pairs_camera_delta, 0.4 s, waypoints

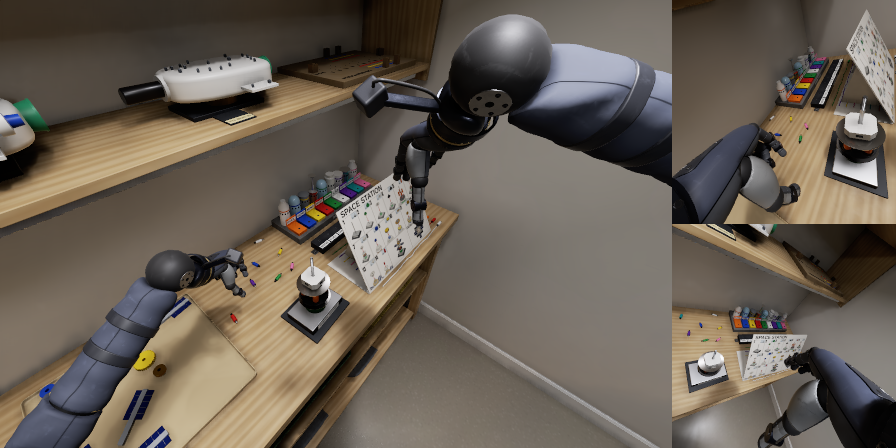R 114 -48 436, 0 76 65, -3 -65 76, 96, tips 15 -12 123, 21 106 124, 4 106 125, -13 107 122, -28 104 102. L -228 143 681, 27 70 67, 13 66 -74, 28, tips 15 -17 124, 15 -76 126, 6 -44 74, -10 -41 65, -22 -40 59. Base. Head -2 41. Camera 775, 0 -76 -65

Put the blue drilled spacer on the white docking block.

R: position x=-1 y=+0 z=+0 rotation rx=+0.1 ry=+0.0 rz=+0.0 | L: position x=-111 y=+55 z=-7 rotation rx=-0.4 ry=-21.7 rz=-17.9 grip=-1 thumb thumb_x=+0 thumb_y=+0 thumb_z=+0 index index_x=+0 index_y=+1 index_z=+0 middle middle_x=+0 middle_y=+0 middle_z=+0 ring ring_x=+0 ring_y=+1 ring_z=+1 little little_x=+1 little_y=+1 little_z=+1 | base forward=+0 left=+0 turn_left=+0.0
